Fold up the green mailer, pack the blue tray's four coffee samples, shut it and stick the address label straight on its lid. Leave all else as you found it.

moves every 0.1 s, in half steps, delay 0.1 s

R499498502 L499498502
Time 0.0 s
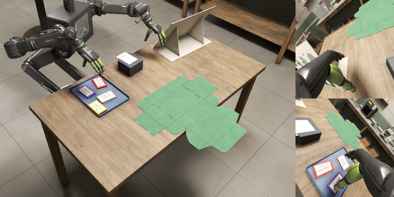C543 R442741570499600500593501463096t515488623i521606624m504606625r487607622l472604602e347710563 L531747647500600500407500536096t515512623i521394624m504394625r487393622l472396602e497732725

B499499501
B497495502
B495489503
B492484505
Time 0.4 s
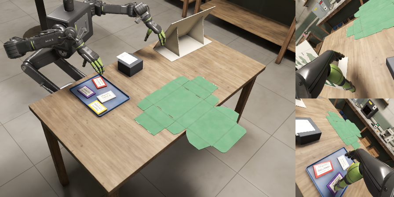C543 R442742570499600500593501463096t515488623i521606624m504606625r487607622l472604602e346710563 L530747647500600500407500536096t515512623i521394624m504394625r487393622l472396602e496732724

B489479508
B486474510
B484469511
B481465512
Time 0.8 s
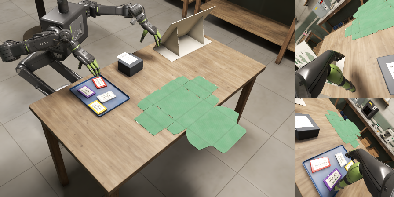C543 R436741563499600500594501465096t515488623i521606624m504606625r487607622l472604602e341710555 L522747643500600500406500534096t515512623i521394624m504394625r487393622l472396602e488732720

B479461514
B477456516
B475452517
B474449518
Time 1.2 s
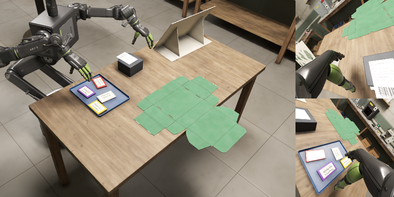C543 R428741554499600500595501469096t515488623i521606624m504606625r487607622l472604602e333710541 L511747637500600500405500530096t515512623i521394624m504394625r487393622l472396602e472732712

B472446519
B471443520
B469440521
B469438522
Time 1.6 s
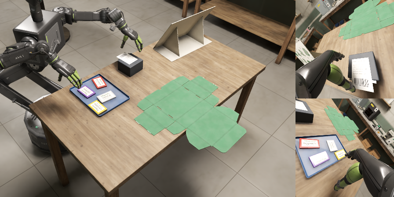C543 R414741537499600500597501475096t515488623i521606624m504606625r487607622l472604602e321710520 L492747625500600500403500524096t515512623i521394624m504394625r487393622l472396602e450732699

B468437523
B467436523
B466435523
B466434523
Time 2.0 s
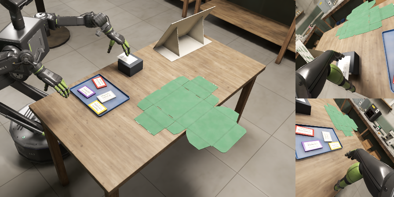C543 R401742518499600500598501482096t515488623i521606624m504606625r487607622l472604602e310710496 L472747611500600500401500517096t515512623i521394624m504394625r487393622l472396602e426732683

B466434524
B467435523
B468436523
B468437522
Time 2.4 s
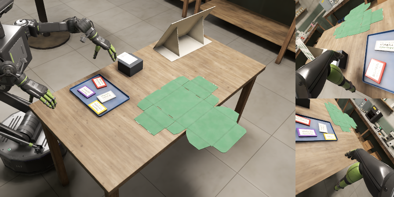C543 R389741498500600500599500489096t515488623i521606624m504606625r487607622l472604602e300710469 L453747596500600500401500510096t515512623i521394624m504394625r487393622l472396602e403732664

B468439522
B469441521
B471444520
B473446519
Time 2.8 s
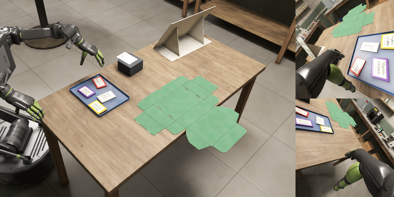C543 R379741479499600500600501495096t515488623i521606624m504606625r487607622l472604602e292710444 L437747581500600500400500503096t515512623i521394624m504394625r487393622l472396602e382732645

B475450518
B476453517
B477457515
B480462513
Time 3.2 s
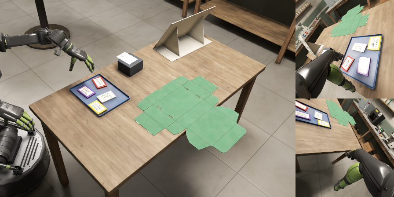C543 R372742463499600500600501501096t515488623i521606624m504606625r487607622l472604602e287710423 L425747567500600500400500498096t515512623i521394624m504394625r487393622l472396602e366732629

R499496504 B482467512
B485471511
B487475509
B490481507
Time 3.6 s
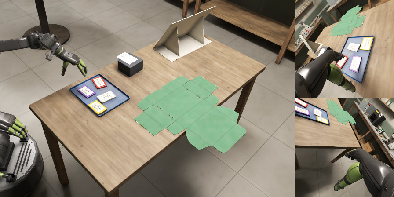C543 R368741452500600500600501504096t515488623i521606624m504606625r487607622l472604602e284710408 L417747559500600500400500495096t515512623i521394624m504394625r487393622l472396602e355732617

B492486505
B495491503
hold
B500498501
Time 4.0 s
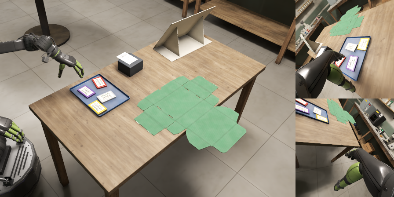C543 R366741447500600500600500505096t515488623i521606624m504606625r487607622l472604602e283710401 L414747555500600500400500493096t515512623i521394624m504394625r487393622l472396602e350732611

B500496503
B499492505
B499489507
B499486510
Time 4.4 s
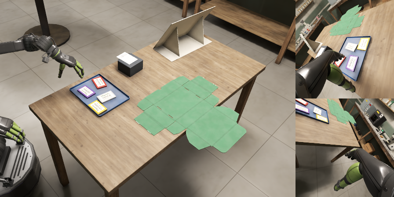C543 R368741447499600500600501506096t515488623i521606624m504606625r487607622l472604602e284710400 L414747554500600500400500492096t515512623i521394624m504394625r487393622l472396602e350732610

B499483512
B498480514
B498476516
B498473519
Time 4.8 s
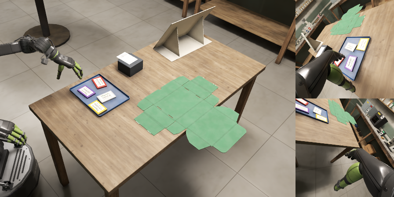C543 R371741443499600500599501510096t515488623i521606624m504606625r487607622l472604602e288710393 L413747552500600500401500488096t515512623i521394624m504394625r487393622l472396602e347732605

B498470520
B498467522
B498465524
B498462527
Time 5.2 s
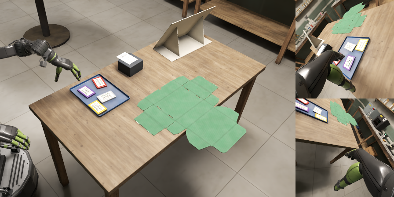C543 R376741436499600500599501517096t515488623i521606624m504606625r487607622l472604602e297710382 L411747547500600500402500482096t515512623i521394624m504394625r487393622l472396602e342732597

B497459529
B497457530
B497454531
B497452533
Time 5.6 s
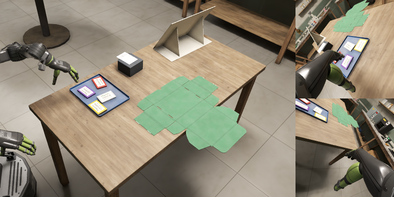C543 R384741427499600500597501525096t515488623i521606624m504606625r487607622l472604602e310710367 L409747542500600500404500473096t515512623i521394624m504394625r487393622l472396602e336732586

B497449535
B497447536
B497445538
B497443539
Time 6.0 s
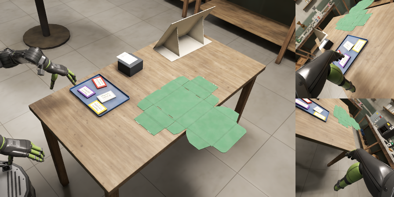C543 R393741419499600500594501534096t515488623i521606624m504606625r487607622l472604602e327710350 L408747536500600500406500465096t515512623i521394624m504394625r487393622l472396602e331732571

B497441540
B497440541
B497439542
B497436544
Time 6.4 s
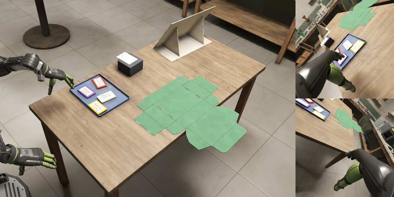C543 R409741408500600500588501547096t515488623i521606624m504606625r487607622l472604602e349710333 L407747526500600500412500452096t515512623i521394624m504394625r487393622l472396602e326732553

B497435545
B497434546
B497433546
B497432547
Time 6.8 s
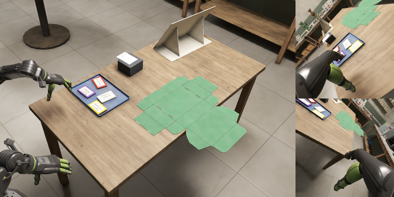C543 R425741400500600500581501558096t515488623i521606624m504606625r487607622l472604602e376710318 L407747516500600500419500441096t515512623i521394624m504394625r487393622l472396602e324732532

B497432547
B497431547
B497431547
B497431548
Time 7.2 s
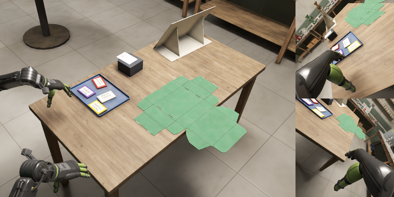C543 R443741394500600499572501569096t515488623i521606624m504606625r487607622l472604602e406710306 L409747507500600500429500430096t515512623i521394624m504394625r487393622l472396602e324732510

B497430548
B497431547
B497431547
B496432547
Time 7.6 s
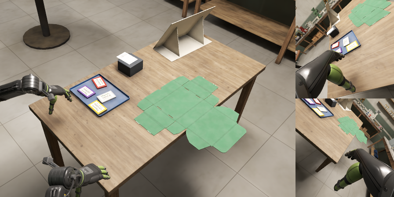C543 R462741391500600500561501579096t515488623i521606624m504606625r487607622l472604602e439710298 L413747497500600500440500420096t515512623i521394624m504394625r487393622l472396602e328732489

B496432547
B497433546
B497434545
B497435545
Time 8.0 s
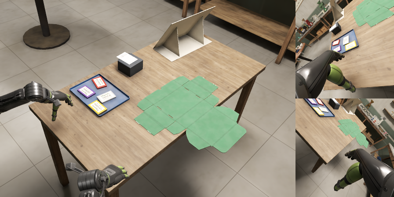C543 R481741390500600499550501587096t515488623i521606624m504606625r487607622l472604602e471710295 L417747488500600500451500413096t515512623i521394624m504394625r487393622l472396602e334732468

B497437544
B497438543
B497439542
B497440540
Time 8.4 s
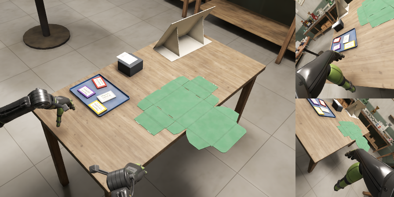C543 R497741392500600499539501592096t515488623i521606624m504606625r487607622l472604602e502710296 L421747482500600500462500407096t515512623i521394624m504394625r487393622l472396602e343732449

B497442539
B497445538
B497446538
B497448536
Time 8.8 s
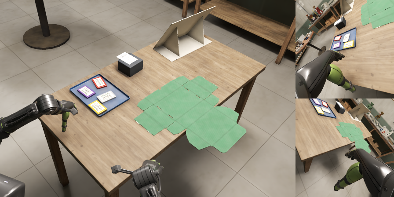C543 R515741396500600499526501596096t515488623i521606624m504606625r487607622l472604602e529710301 L428747475500600500475500403096t515512623i521394624m504394625r487393622l472396602e353732434

B497450534
B497453532
B498455531
B498458529
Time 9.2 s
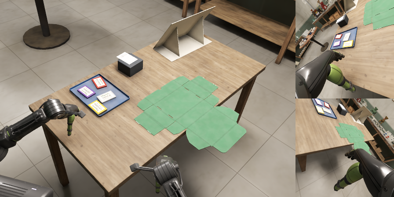C543 R528741400500600499516501599096t515488623i521606624m504606625r487607622l472604602e552710308 L433747470500600500485500401096t515512623i521394624m504394625r487393622l472396602e363732421

B497461527
B497464525
B498466524
B498469521
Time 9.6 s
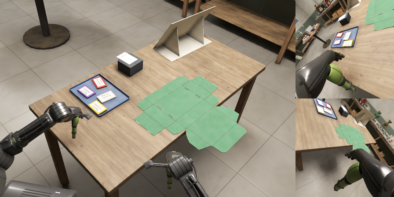C543 R537741405500600499508501600096t515488623i521606624m504606625r487607622l472604602e570710315 L438747467500600500493500400096t515512623i521394624m504394625r487393622l472396602e372732412

B498471519
B498475517
B498478515
B499481513
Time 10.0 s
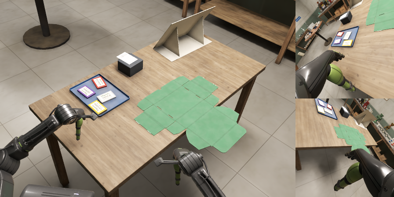C543 R544742408500600499503501600096t515488623i521606624m504606625r487607622l472604602e582710321 L441747465500600500499500400096t515512623i521394624m504394625r487393622l472396602e379732406

B499485511
B499488509
B499491506
B499494504
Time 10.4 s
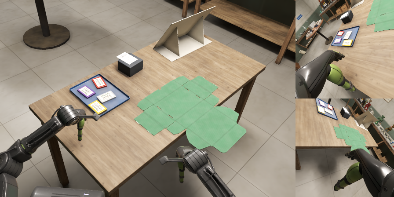C543 R548741411500600499500501600096t515488623i521606624m504606625r487607622l472604602e589710325 L443747464500600500502500400096t515512623i521394624m504394625r487393622l472396602e383732403

hold
B500497501
B501495502
B502490505
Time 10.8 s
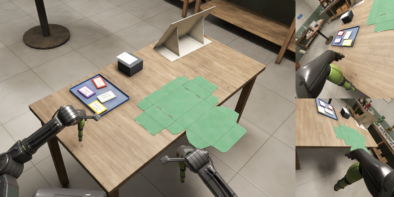C543 R548741411500600499499501600096t515488623i521606624m504606625r487607622l472604602e591710325 L443747463500600500502500400096t515512623i521394624m504394625r487393622l472396602e384732402

B503485507
B504481509
B505477511
B505472513
